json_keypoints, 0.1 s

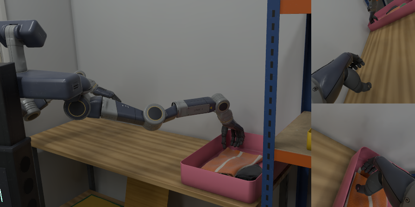R 443 -758 852, -12 7 -99, 85 -51 -14, 47, tips 15 16 124, 21 77 125, 4 78 125, -12 78 122, -28 80 109. L 527 -143 962, 5 -16 -99, -27 95 -17, 58, tips 15 -10 125, 21 -84 125, 4 -84 125, -13 -84 122, -27 -86 109. Base. Camera -1173 -935 1522, 92 29 -28, 29 -96 -5
{"right": {"points": [457.7, -766.1, 971.0, 414.6, -740.5, 856.9, 471.4, -774.7, 847.4], "thumb": [14.7, 15.6, 124.2], "index": [21.0, 77.5, 124.9], "middle": [4.0, 77.7, 125.3], "ring": [-12.4, 78.3, 122.0], "little": [-27.7, 79.9, 109.2]}, "left": {"points": [520.8, -123.5, 1080.4, 516.2, -106.0, 955.4, 537.6, -180.2, 968.8], "thumb": [15.2, -10.3, 124.6], "index": [20.9, -83.5, 125.2], "middle": [3.8, -83.7, 125.4], "ring": [-12.8, -83.5, 122.0], "little": [-27.3, -86.0, 108.8]}, "base": [0.0, 0.0, 0.000]}

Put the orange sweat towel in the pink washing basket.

{"right": {"points": [456.7, -765.6, 969.6, 413.5, -740.0, 855.5, 470.7, -774.4, 846.1], "thumb": [14.0, 15.5, 124.1], "index": [21.0, 77.6, 124.8], "middle": [4.0, 77.3, 125.2], "ring": [-12.4, 78.5, 122.0], "little": [-27.6, 80.0, 109.2]}, "left": {"points": [520.5, -123.5, 1080.5, 515.9, -105.9, 955.5, 537.3, -180.4, 969.0], "thumb": [15.2, -9.8, 124.8], "middle": [3.8, -84.2, 125.4], "ring": [-12.8, -83.0, 121.8]}}
